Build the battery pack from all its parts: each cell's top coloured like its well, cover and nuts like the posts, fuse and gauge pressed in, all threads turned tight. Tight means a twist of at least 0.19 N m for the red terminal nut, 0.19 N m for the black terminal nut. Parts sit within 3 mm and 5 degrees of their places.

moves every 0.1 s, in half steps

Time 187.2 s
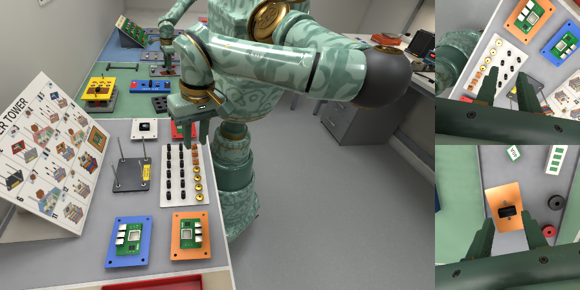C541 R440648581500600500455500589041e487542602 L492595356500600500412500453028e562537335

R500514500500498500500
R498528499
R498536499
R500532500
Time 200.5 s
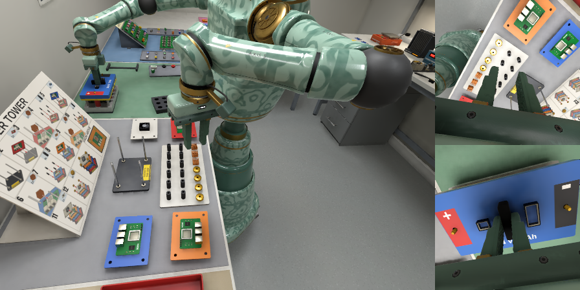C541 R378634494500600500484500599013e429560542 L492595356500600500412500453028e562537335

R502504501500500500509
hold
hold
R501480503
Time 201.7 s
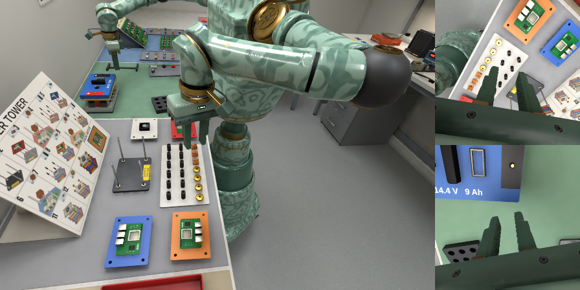C541 R393626519499600500453500588022e441552572 L492595356500600500412500453028e562537335

R561522596501456498500
R561522598501456498500
R559520595500456500500
R559520595500456500500
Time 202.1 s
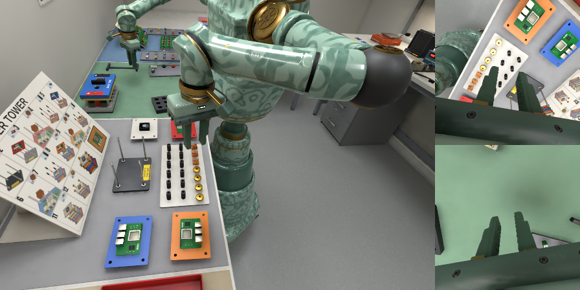C541 R406631540499600500427500568022e455550587 L492595356500600500412500453028e562537335

R559520595501456498500
R559520595501456498500
R561522596500456500500
R561520596498456499500
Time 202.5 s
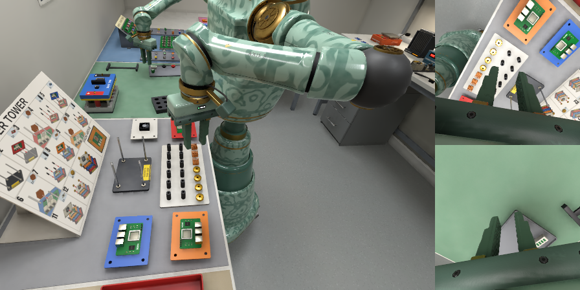C541 R419636560500600500409500541022e472547597 L492595356500600500412500453028e562537335

R559520595500456500500
R559520595500456500500
R559520595501456498500e565484519
R559520595501462498500e560488515
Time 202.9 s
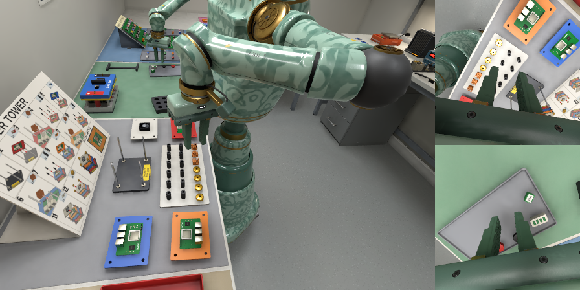C541 R431640580500600500401500510022e486543602 L492595356500600500412500453028e562538335

R558522593500470500500
R554524587500480500500
R548532574500490500500
R531528549
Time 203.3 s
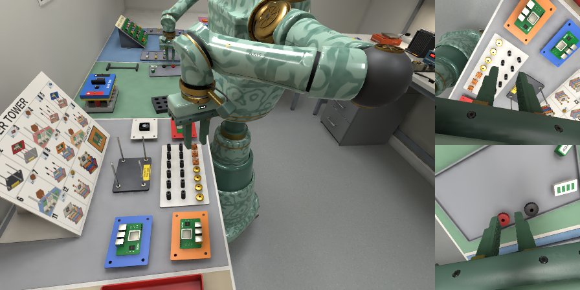C541 R443646598500600500400500495022e495541604 L492595356500600500412500453028e561537335

R515516524
hold
hold
hold
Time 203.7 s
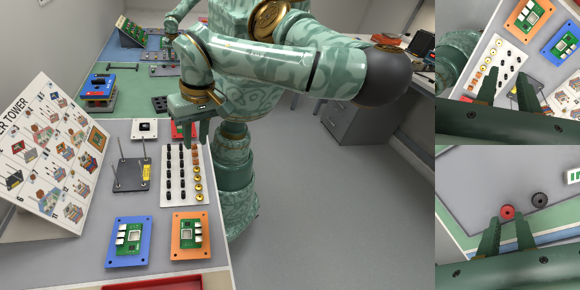C541 R445648601500600500400500495022e495541604 L492595356500600500412500453028e561537335

hold
hold
R499500497
hold
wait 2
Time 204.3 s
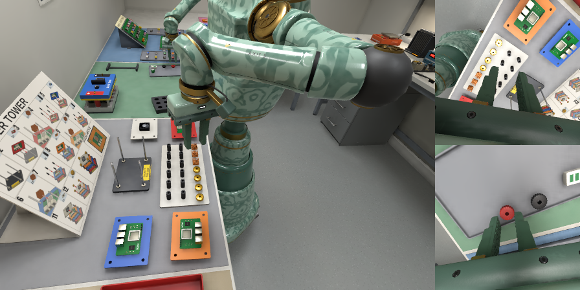C541 R444648601500600500400500495022e495541604 L492595356500600500412500453028e561537335

R500498500500500500513
hold
hold
hold
R502508501
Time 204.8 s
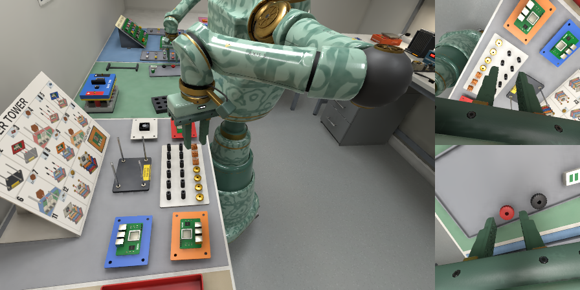C541 R444648601500600500400500495035e495541604 L492595356500600500412500453028e561537335

R502524501
R502536501
R501538503
R500528500
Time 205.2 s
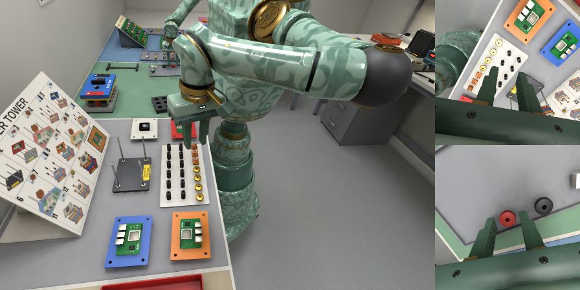C541 R445654601500600500400500495035e490543603 L492595356500600500412500453028e561537335

R500514500
hold
hold
hold
R500500500500500500478
